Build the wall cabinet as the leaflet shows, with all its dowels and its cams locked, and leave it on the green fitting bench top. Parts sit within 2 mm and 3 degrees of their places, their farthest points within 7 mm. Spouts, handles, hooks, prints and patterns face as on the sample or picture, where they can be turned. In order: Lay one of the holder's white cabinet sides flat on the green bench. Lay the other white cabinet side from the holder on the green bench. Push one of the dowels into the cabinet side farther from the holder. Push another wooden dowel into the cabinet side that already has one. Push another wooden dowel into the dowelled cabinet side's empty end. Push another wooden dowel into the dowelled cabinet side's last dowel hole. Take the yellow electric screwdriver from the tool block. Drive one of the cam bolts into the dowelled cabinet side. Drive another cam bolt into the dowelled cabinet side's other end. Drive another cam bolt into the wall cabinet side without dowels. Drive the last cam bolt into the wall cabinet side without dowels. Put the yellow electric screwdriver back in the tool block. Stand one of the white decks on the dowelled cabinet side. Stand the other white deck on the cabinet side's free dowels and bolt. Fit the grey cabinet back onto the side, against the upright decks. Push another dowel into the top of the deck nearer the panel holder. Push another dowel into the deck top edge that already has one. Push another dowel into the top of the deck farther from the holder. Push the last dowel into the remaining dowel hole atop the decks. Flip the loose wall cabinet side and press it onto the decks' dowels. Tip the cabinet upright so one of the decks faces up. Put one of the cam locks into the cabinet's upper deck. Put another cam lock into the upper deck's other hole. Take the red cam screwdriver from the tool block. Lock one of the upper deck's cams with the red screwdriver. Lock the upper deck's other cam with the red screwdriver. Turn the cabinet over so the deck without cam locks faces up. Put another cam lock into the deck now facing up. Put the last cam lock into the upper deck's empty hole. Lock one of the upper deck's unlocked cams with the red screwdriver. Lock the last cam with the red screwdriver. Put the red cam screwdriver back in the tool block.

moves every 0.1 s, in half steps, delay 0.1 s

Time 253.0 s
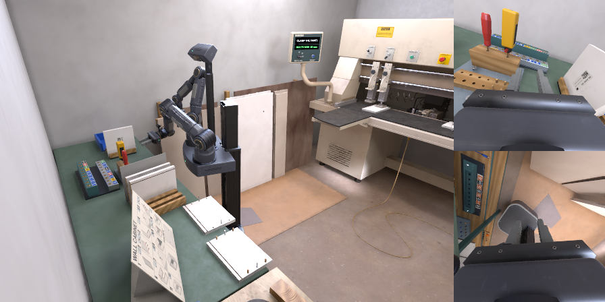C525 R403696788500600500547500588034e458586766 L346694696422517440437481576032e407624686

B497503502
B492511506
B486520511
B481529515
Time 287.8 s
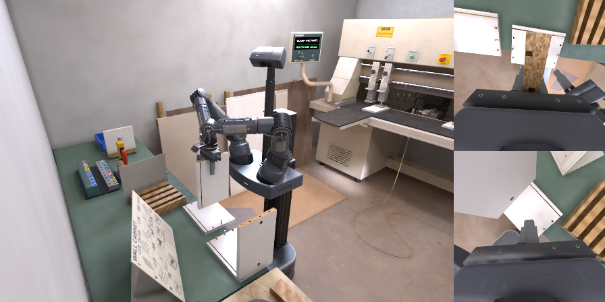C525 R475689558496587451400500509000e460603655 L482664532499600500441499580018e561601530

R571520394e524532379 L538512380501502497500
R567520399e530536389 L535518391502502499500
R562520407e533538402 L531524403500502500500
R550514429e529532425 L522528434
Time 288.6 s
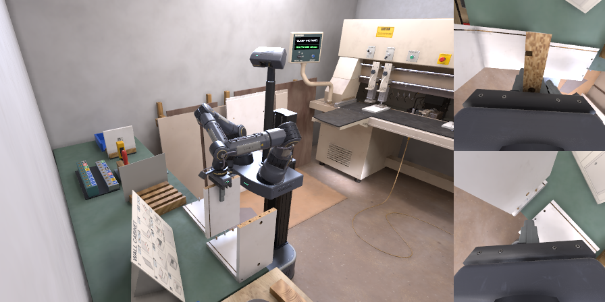C525 R498697523496587451400500509000e470615618 L492674496500600500442500582018e567608522

hold
R502498503
hold
hold
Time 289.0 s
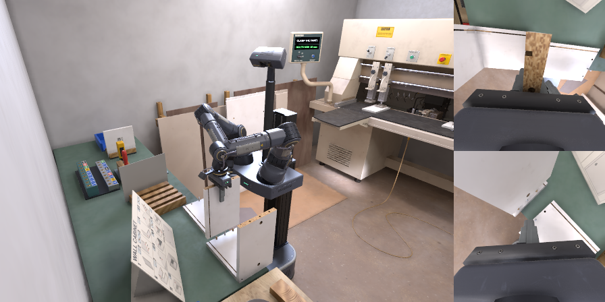C525 R498697523496587451400500509000e470615618 L492675496500600500442500582018e566608522

hold
hold
L500494504
R499498506 L500494507
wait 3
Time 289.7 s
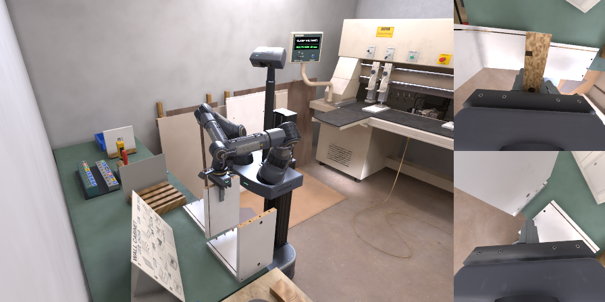C525 R497697524496587451400500509000e470615618 L492674497500600500442500582018e566608522

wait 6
L502498503501502497500
L502504503
L502506503
L502506503
L502506503
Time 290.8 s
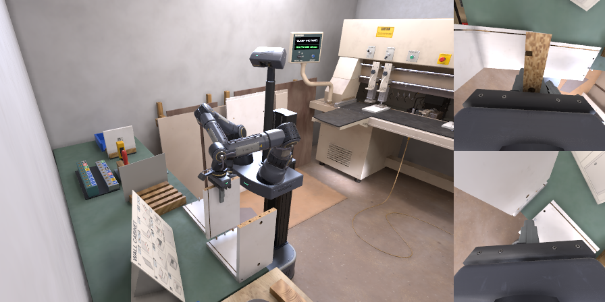C525 R497697524496587451400500509000e470615618 L492676497501600501443500582018e566609521

L502506503
L502506503
L500506504
L500506504
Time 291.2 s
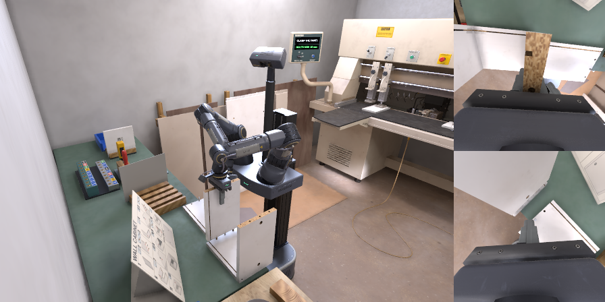C525 R497697524496587451400500509000e470615618 L492678496500600500443500582018e566609521

L500506504
L503506505
L503508505
hold
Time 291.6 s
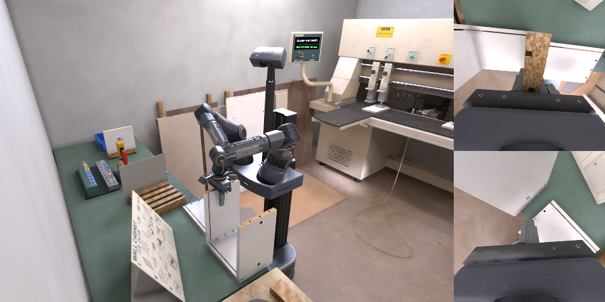C525 R497697524496587450400500509000e470615618 L492680496501600500443500582018e566609521

R499498503 L500504504
hold
hold
L502508503
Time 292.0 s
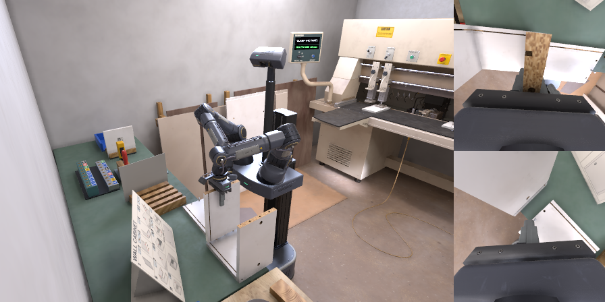C525 R497697524496587451400500509000e470615618 L492680496501600500443500582018e566609521

L503516505
L503524505
L500528504
L500532504
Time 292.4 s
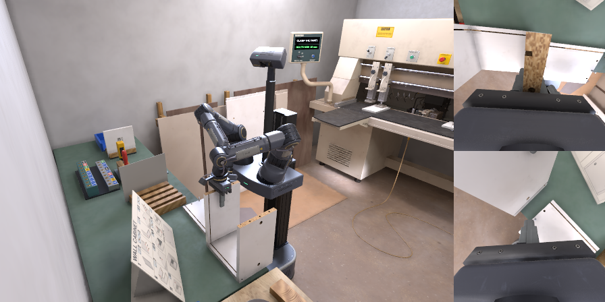C525 R497697524496587450400500509000e470615618 L492682496500600500443500582018e566610520

L501538506
L501542506
L501546506
L501546506
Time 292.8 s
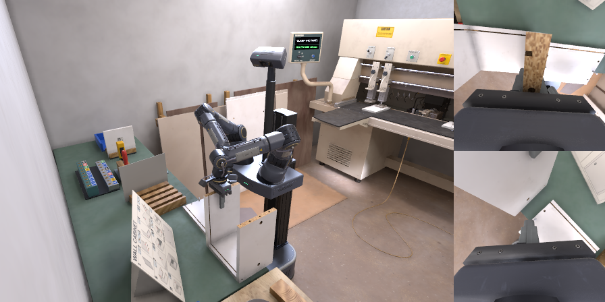C525 R497697524496587450400500509000e469615618 L492684496500600500443500582018e565610520

hold
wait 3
L503534505
L503522505
L501512506
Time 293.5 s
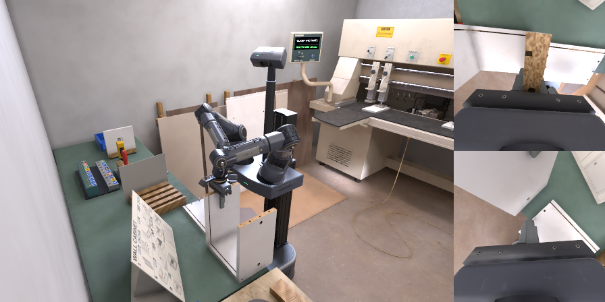C525 R497697524496587450400500509000e469615618 L492684496500600500443500582018e565610520

L501506506499500498518
L501504506
hold
L501502506
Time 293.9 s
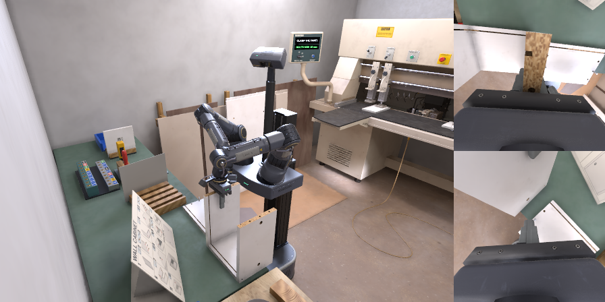C525 R497697524496587451400500509000e469615618 L492684496500600500443500582018e566610520

hold
hold
R499498506500500500536 L500500504
R487494520498504501500 L500484504
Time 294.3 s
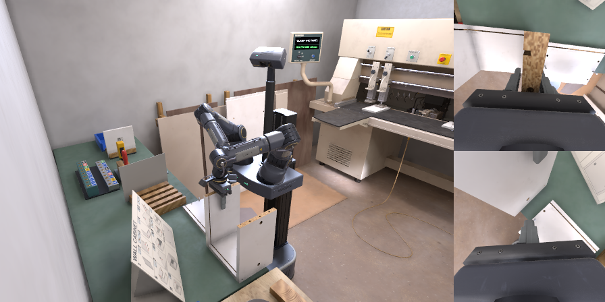C525 R497697524496587450400500509000e470615618 L492683497500600500443500582036e566610520

R471486537498508501500 L502460503e502496503
R452478559498512501500 L500430504
R436472575498518504500 L501410502
R430468584498520504500e488458583 L500404504
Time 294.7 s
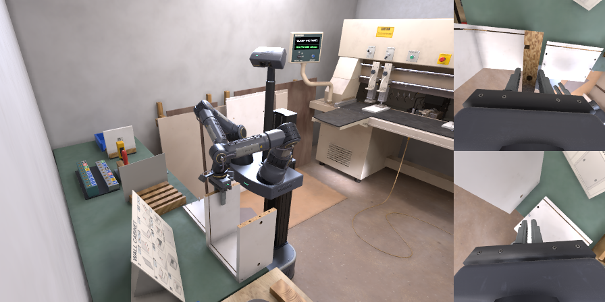C525 R491694531493586450401500514015e468610626 L493676497501600500443501582036e566608522

R430468584497520502500e489464585 L508412505499502503500
R426470586498520504500e496464588 L521430508499508510500
R426468586498520504500 L539450513496516517500
R429468587498520504500 L552464519495520522500
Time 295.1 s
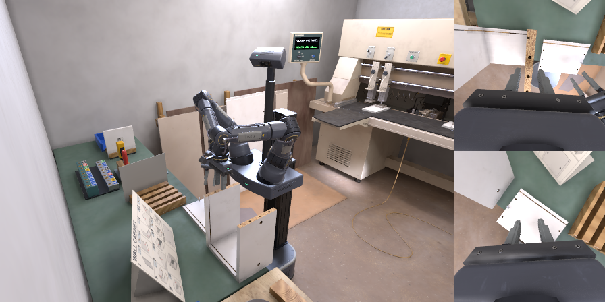C525 R476687549483585450404498529036e467601645 L494657497497600499445499583036e569603527

R431468586498520501500 L556474522494522525500
R426468586498522501500 L558482521495524526500
R426468586498522504500 L555488520495526526500
R428468585498520504500 L551496518495526526500
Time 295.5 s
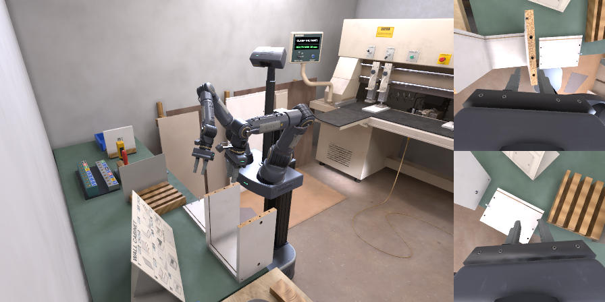C525 R460680567474583451410497543036e471594664 L506651501479598497460494591036e586593542

R428468585498520504500 L546502516494524525500
R426468586498520504500 L541510512494524525500
R431470586497520502500 L535514511495524526500
R429468587497522502500 L531520509494524528500
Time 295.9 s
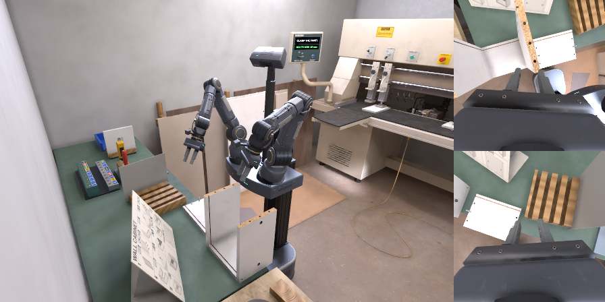C525 R444674585464582454418496556036e480590680 L516652504461592499479492597036e587584565

R431468586499522503500 L527524509494526528500
R430466584498520504500 L519530507495526526500
R430470581498518504500 L510534505495524526500
R434488576498518504500 L504542502493524526500
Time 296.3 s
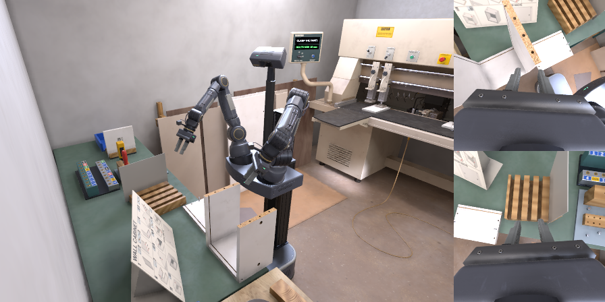C525 R429667603456580459427496569036e491587688 L521657505443582504498493600036e586583570

R444508561499516503500 L499542503493522523500
R465528534498510501500 L497534502496516519500
R482536513 L497524502497512514500
R495526503
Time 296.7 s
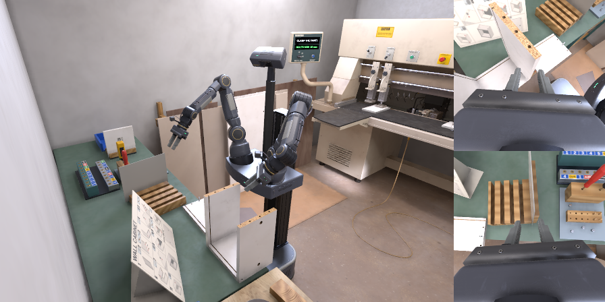C525 R417668616451579463435496576036e493587690 L521666506431571511514498599036e588585562

L501502502
hold
hold
hold
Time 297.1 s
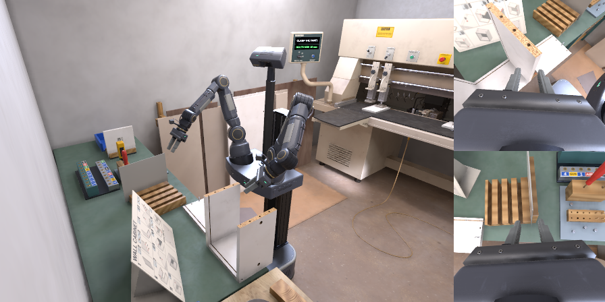C525 R416671616451579463436496576036e491588689 L521667506429569512517500599036e588586560

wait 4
L503498501
hold
L503500501
hold
hold
R491514494
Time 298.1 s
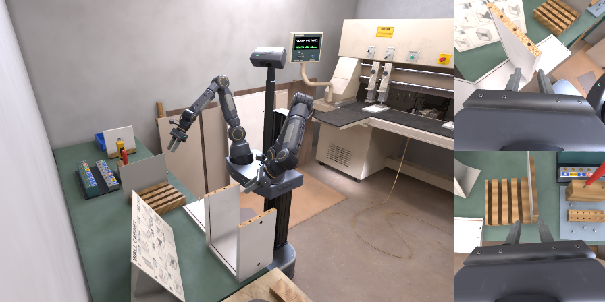C525 R416671616451579463436496576036e491588689 L521668505429570512517500599036e588586560

R482530486e455516493
R474540481
R468544480
R469544477
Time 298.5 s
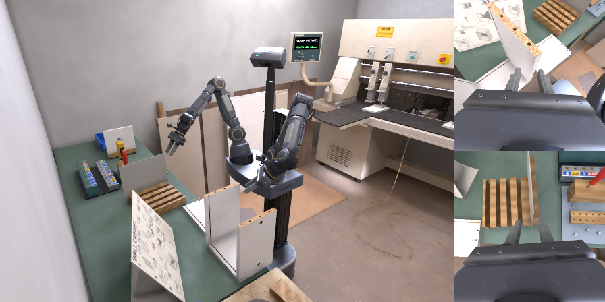C525 R412677613451579463436496576036e483590688 L521668505429570512517500599036e588586560

R471544480
R475538483
R482530486501500502464
R489516493
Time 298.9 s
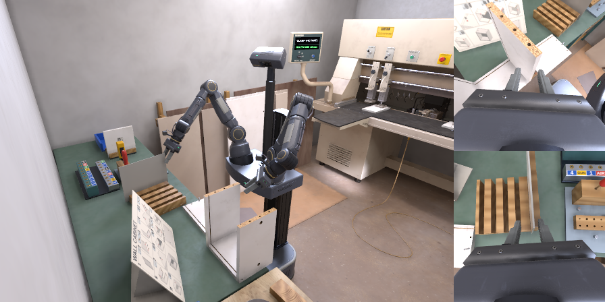C525 R406687609451579463435496576036e472595682 L521668505429570512517500599036e588586560

R496506498
hold
hold
hold
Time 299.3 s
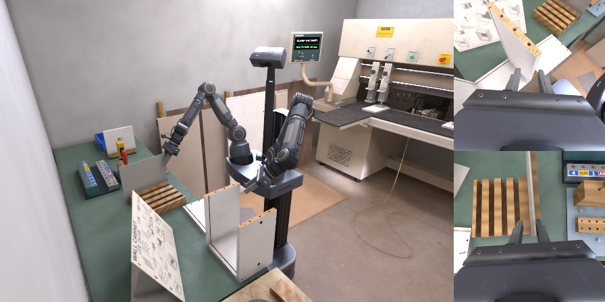C525 R404689607450579463436495576020e470596680 L521668505429570512517500599036e588586560

hold
hold
hold
R502478503
R503452505
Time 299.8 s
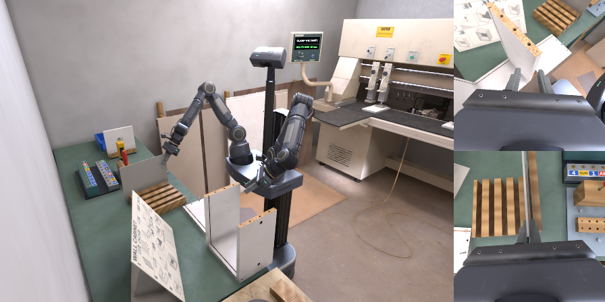C525 R404689607451579463436495576003e470596680 L521668505429570512517500599036e588586560

R504422507500502500500
R507402507503502498500
R511394507509500492500
R518394506515500483500
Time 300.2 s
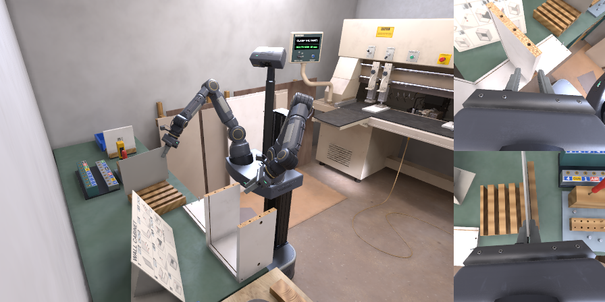C525 R405675608452580465436495577003e476593685 L521668505429570512517500599036e588586560

R524394504518502477500
R529398501516506473500
R532406499514512473500e477506479
R535416495511518472500
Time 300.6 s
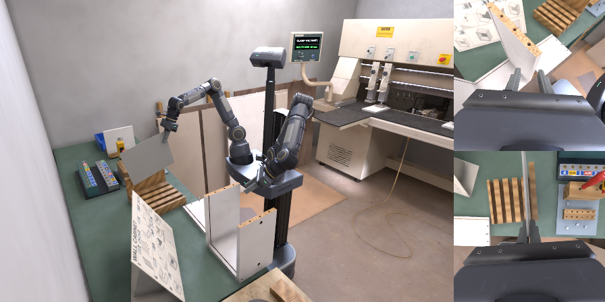C525 R410652609467591476436497577003e478592684 L521668505429570512517500599036e588586560

R533436489506524475500
R534448483501528476500
R536454482500530477500
R536456482497530476500
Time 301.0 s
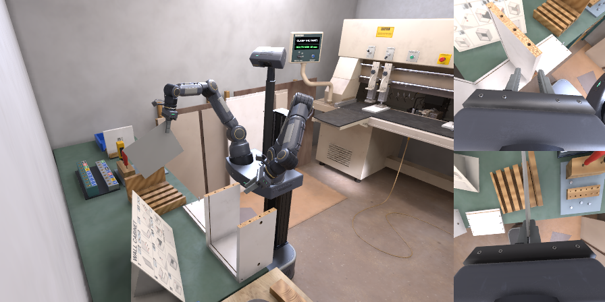C525 R417638607483597485450504586003e473593677 L521668505429570512517500599036e588586560

R533458482493530478500
R535456480493530478500 L503496505500500500484
R535456480493530478500 L504488518
R534456479492530479500 L506476536
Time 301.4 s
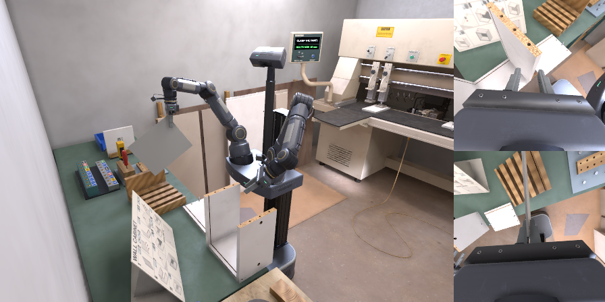C525 R425628602498599485472514595003e470594671 L521667506429570512517500599036e588586560

R534454479490528480500 L508462559
R534454479487528480500 L507450576e465480599
R533454482487530480500 L495446586e462486609
R534454479486530481500 L480446588e469496609
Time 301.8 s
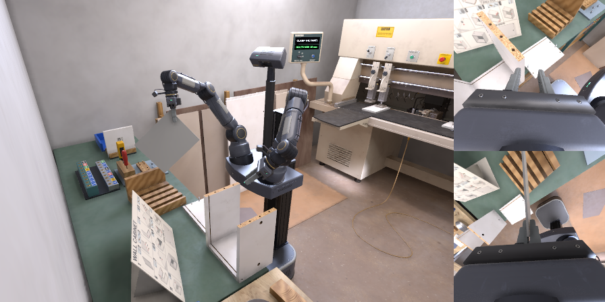C525 R432619597509597477496523597003e470595667 L522660517429570512517500599032e584582576

R535454476486530481500 L467446587501502502500e479504603
R532452475484528482500 L459448582e486512594
R532452475483528485500 L452450577e491516584
R532452475483530485500 L445450574e494518574
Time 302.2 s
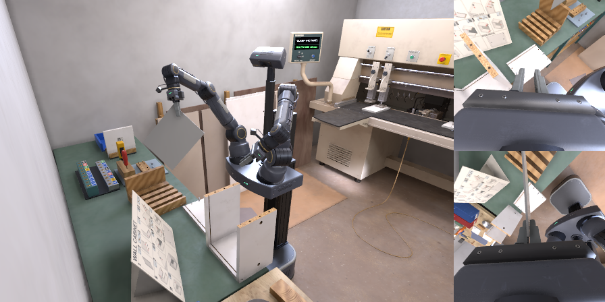C525 R438610593516593466519530593003e471594666 L517650533429569512517500599020e578583599

R531454478482528486500 L446454569e499516562
R528458478483526487500 L449458565e500516552
R523466483486520490500 L459468552e498514539
R517476489490514492500 L475478535
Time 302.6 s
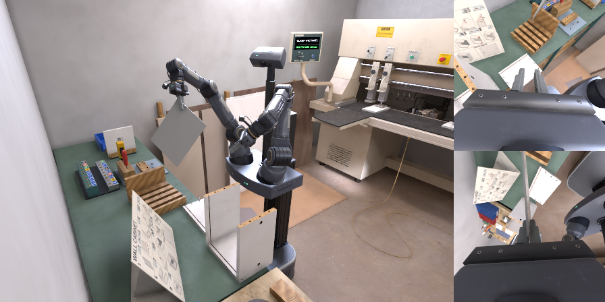C525 R445599587518584449545539580003e474592669 L504639550429570512517500599020e577586613

R510486494493508497500 L487488517
hold
hold
hold
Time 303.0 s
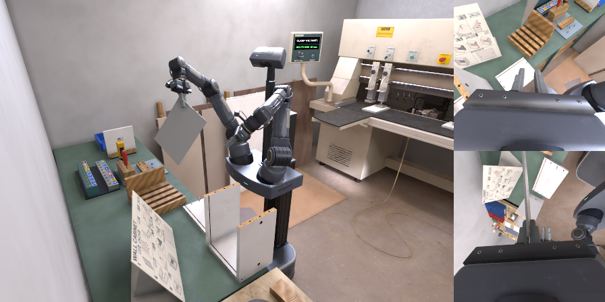C525 R447596585517581444551541575003e476591670 L499636555429569513517500599020e577588617

hold
hold
L504498500
hold
L504500500498500501500
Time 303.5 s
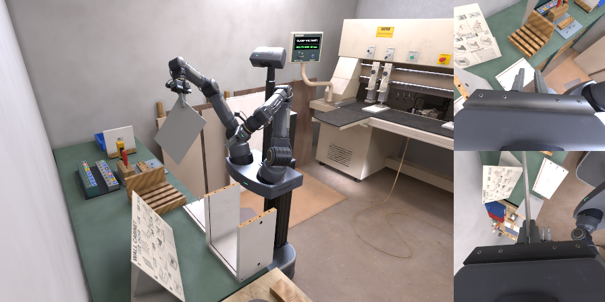C525 R447596585517581444551541575003e476591670 L500636555429569513517499599020e577588616

L503500501
hold
hold
B501505500
B504513500
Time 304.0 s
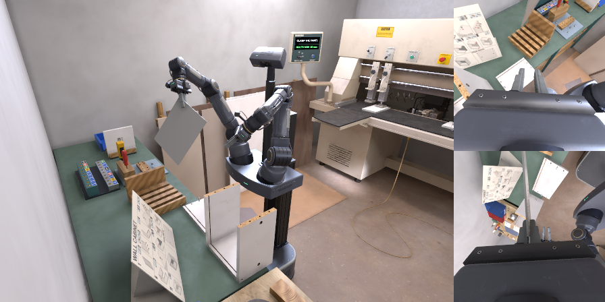C525 R447596585517581444551541575003e476591670 L500636555429569512517500599020e577588617

B507523501
B510532501
R504498495 B512541501
B515548501
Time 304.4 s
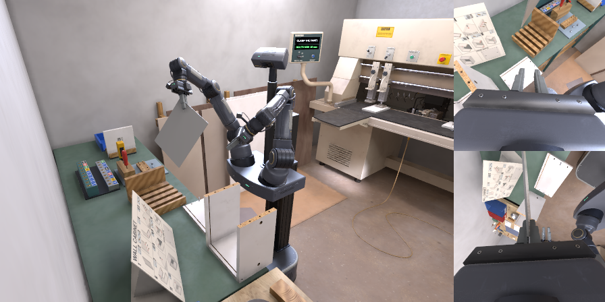C525 R449596578517581444551541575003e478591661 L502636548429569512517500599020e580588608

B517554502
B518558502
B519563502
B520565502
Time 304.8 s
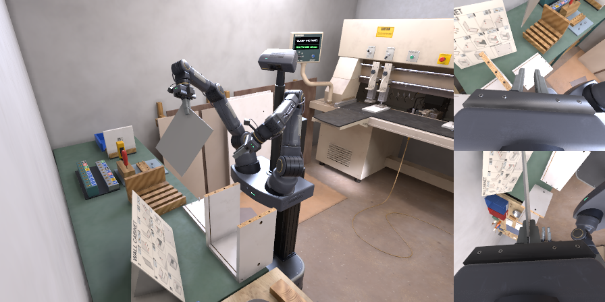C525 R456596553517581444551541576003e485591638 L510636523429569512516500599020e587588585

B520566502
B520566502
B519564502
B518561502
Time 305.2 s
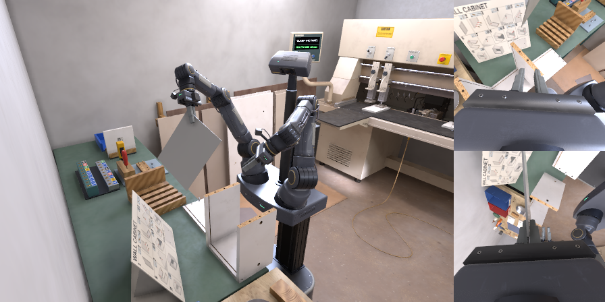C525 R466596523517581445550541576003e494591609 L519636494429569511516500599020e596588557

B517556502
L502498503 B515550502
B514545502
B511536501
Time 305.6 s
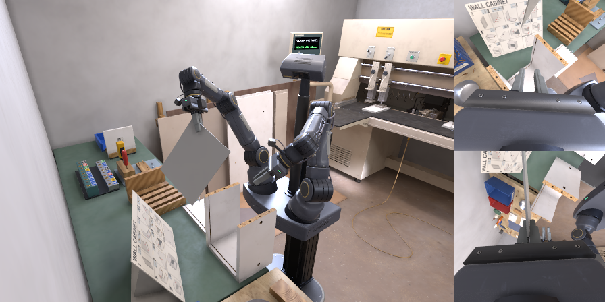C525 R474596498518581445550541576003e502591584 L528636469428569511515500599020e604588533

B509529501
B506520501
B503510500
hold
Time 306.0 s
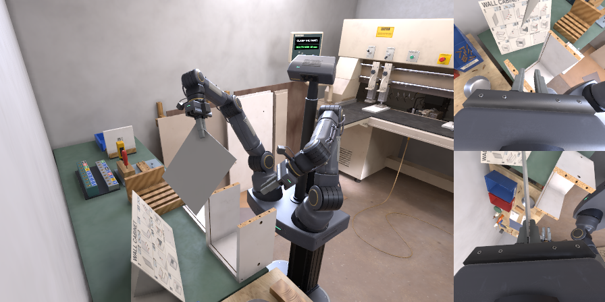C525 R479596484518581445549541577003e506591571 L532636455428569511515500599020e608588520

hold
hold
hold
hold
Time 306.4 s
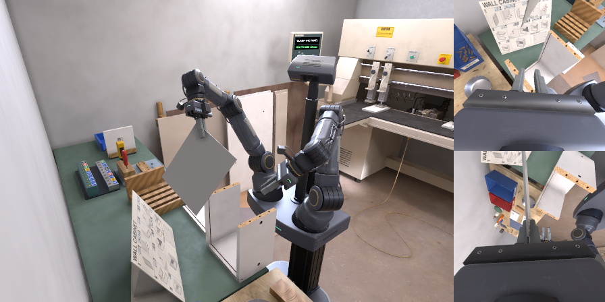C525 R479596485518581444550541576003e506591571 L532636456428569511515500599020e609588519

R508496497500504493500
R513492494500508486500
R519490488501510478500
R524488482499514472500
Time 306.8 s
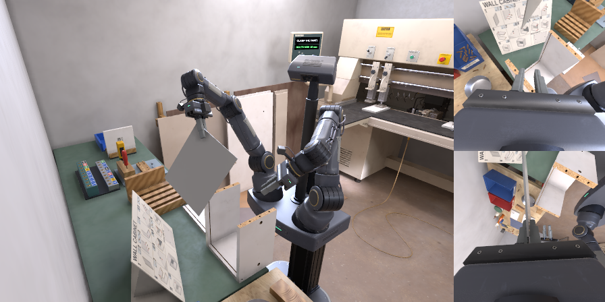C525 R479596484521581444554538575003e505592570 L532636455428569511515500599020e609588519

R525486480500516469500
R527484479501516468500
R527484479502516466500
R527484479502518466500
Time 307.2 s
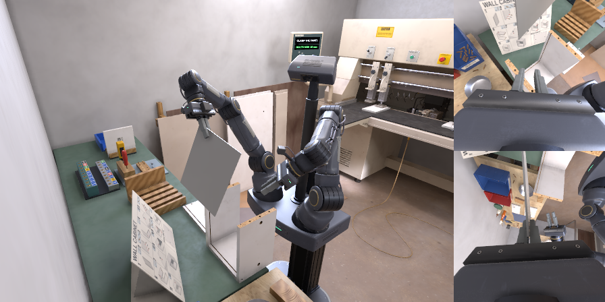C525 R484593479532575442569523569003e503593566 L532636455428569511515500599020e609588519

R526486481501516468500
R523488483500514474500 L503498501
R514500489500510481500 L496500490
R510510494500506488500 L491500482500502500500
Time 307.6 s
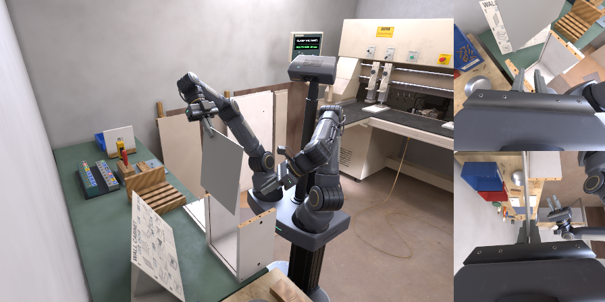C525 R489591475542567439580505560003e502593565 L532636455428569511515500599020e609588519

R506510499 L494500487
R504502500499502498500 L500498496
R504498502
R502498503500500500500
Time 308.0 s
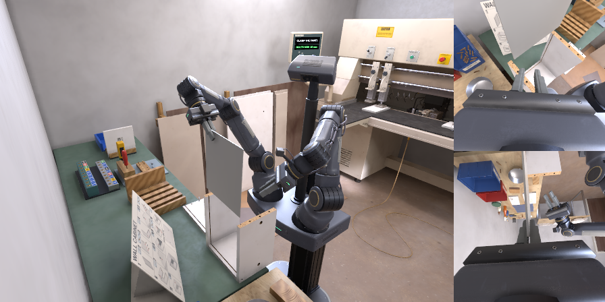C525 R490593474544565437582500557003e503593567 L531636453429569512516500599020e608586515

hold
hold
hold
hold
